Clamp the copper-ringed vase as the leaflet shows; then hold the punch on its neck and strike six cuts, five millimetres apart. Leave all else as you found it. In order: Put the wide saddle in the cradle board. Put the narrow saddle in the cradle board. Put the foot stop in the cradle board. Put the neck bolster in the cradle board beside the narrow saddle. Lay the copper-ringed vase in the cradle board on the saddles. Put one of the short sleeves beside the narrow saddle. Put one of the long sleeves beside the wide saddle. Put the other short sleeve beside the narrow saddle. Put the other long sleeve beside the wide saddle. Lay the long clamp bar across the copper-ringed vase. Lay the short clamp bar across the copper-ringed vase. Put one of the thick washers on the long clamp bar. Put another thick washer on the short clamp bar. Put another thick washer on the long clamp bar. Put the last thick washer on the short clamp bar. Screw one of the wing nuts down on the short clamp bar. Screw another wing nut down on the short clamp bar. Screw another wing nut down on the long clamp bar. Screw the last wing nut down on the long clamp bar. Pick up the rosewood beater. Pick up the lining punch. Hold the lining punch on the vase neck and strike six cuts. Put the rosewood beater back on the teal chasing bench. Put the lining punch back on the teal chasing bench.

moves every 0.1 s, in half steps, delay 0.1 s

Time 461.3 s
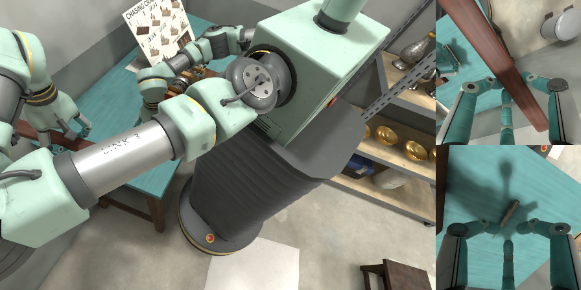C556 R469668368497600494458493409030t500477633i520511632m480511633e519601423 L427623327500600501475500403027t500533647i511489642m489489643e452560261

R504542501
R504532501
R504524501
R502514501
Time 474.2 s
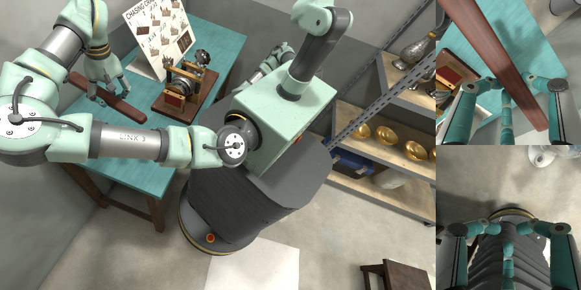C556 R561737448500600500586500448030t500477632i520511632m480512632e607637483 L441626369500600500447500415027t500533647i511489642m489489643e438576299

R500548500e499552502 L502546499e499552504
R501550498e498552501 L502548499e499552504
R501552498e498552499 L502550499e499552504
R502548499e498550499 L502546499e499548504
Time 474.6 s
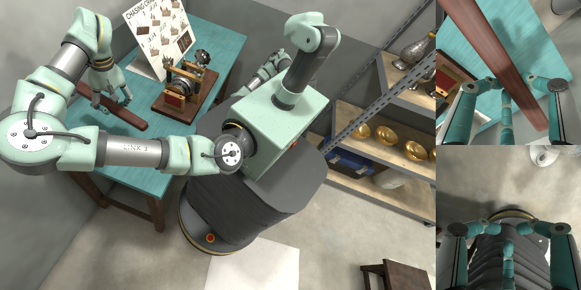C556 R561745448500600500586500448030t500477632i520511632m480512632e607645483 L441635369500600500447500415027t500533647i511489642m489489643e438585299

R502546499e500548500 L502544499e499548504
R502544501e499548502 L502542499e499548504
R500550500e498550501 L502546499e499552504
R500550500e498552501 L502548499e499552504
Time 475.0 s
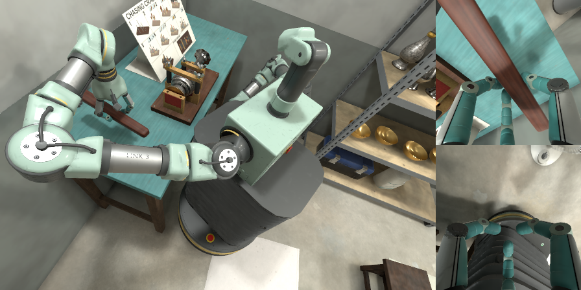C556 R561753448500600500586500448030t500477632i520511632m480512632e607654483 L441643369500600500447500415027t500533647i511489642m489489643e438593299

R501552498e498554499 L501550498e499552504
R502550499e500552500 L501548498e499550502
R502546499e500550500 L501544498e501548504
R500540500e499546502 L502538499e501546504
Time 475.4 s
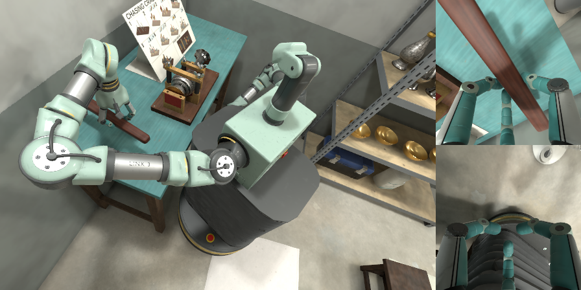C556 R561762448500600500586500448030t500477632i520511632m480512632e607663483 L441652368500600500447500415027t500533647i511489642m489489643e438602299

R500532500e501538504 L502530501e503540505
R500524500e499528502 L502522501e501530504
hold
L502502499
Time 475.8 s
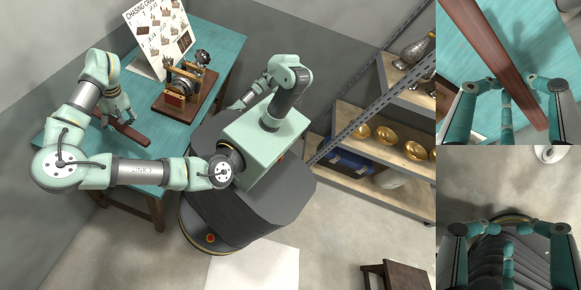C556 R561768448500600500586500448030t500477632i520511632m480512632e607670483 L441657369500600500447500415027t500533647i511489642m489489643e438609299

hold
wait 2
B499499500
B491496500
B479491500
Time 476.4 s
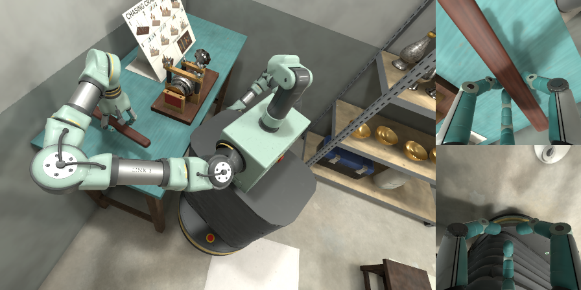C556 R561768448500600500586500448030t500477632i520511632m480512632e607670483 L441658369500600500447500415027t500533647i511489642m489489643e438610299

R505498497 B466484500
B455479500
B446475501
B441473501
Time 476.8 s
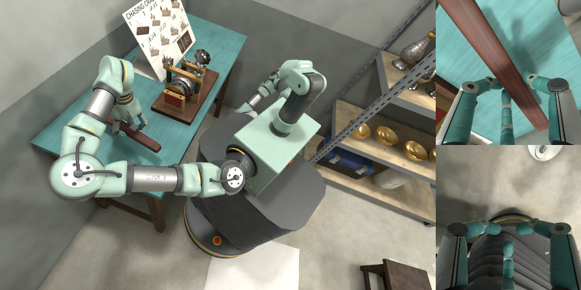C556 R574768443500600500586500448030t500477632i520511632m480512632e620670479 L454658364500600500447500415027t500533647i511489642m489489643e451610294

B440472500
B443474500
B448476500
B457480501
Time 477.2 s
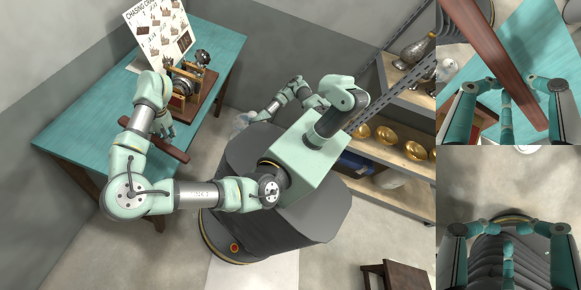C556 R599768435500600500586500448030t500477632i520511632m480512632e644670470 L479657355500600500447500415027t500533647i511489642m489489643e475610286

B468485500
B481491500
hold
hold
